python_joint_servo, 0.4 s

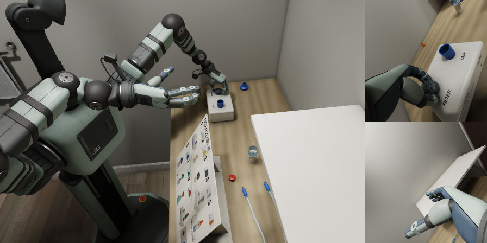R joints 145 23 94 120 64 27 84, 427 86 1379, 39 92 -2, 91 -39 -11, 81, tips 13 -10 103, 18 89 104, 3 90 105, -11 90 102. L joints 148 56 -73 91 -52 -7 -53, 267 629 889, 0 -1 -100, -99 -14 0, 35, tips 13 -13 105, 21 -60 105, 6 -61 105, -9 -36 47. Torso joints 745. Base. Camera 717 -341 1755, -42 57 -70, 87 48 -12
right.servo_j([2.536, 0.396, 1.647, 2.098, 1.117, 0.472, 1.470])
right.gripper.move(0.081)
right.move_thumb(0.013, -0.010, 0.103)
right.move_index(0.018, 0.089, 0.104)
right.move_middle(0.003, 0.090, 0.105)
right.move_ring(-0.011, 0.090, 0.102)
left.servo_j([2.591, 0.979, -1.272, 1.589, -0.906, -0.125, -0.918])
left.gripper.move(0.035)
left.move_thumb(0.013, -0.013, 0.105)
left.move_index(0.021, -0.060, 0.105)
left.move_middle(0.006, -0.061, 0.105)
left.move_ring(-0.009, -0.036, 0.047)
torso.move(0.745)
base.move(0.000, 0.000, 0.000)

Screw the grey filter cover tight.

right.servo_j([2.536, 0.394, 1.646, 2.098, 1.117, 0.474, 1.471])
left.servo_j([2.585, 0.760, -1.031, 1.935, -0.218, 0.335, -0.102])
left.gripper.move(0.045)
left.move_thumb(0.012, -0.010, 0.104)
left.move_index(0.020, -0.068, 0.105)
left.move_middle(0.006, -0.067, 0.105)
left.move_ring(-0.009, -0.034, 0.054)
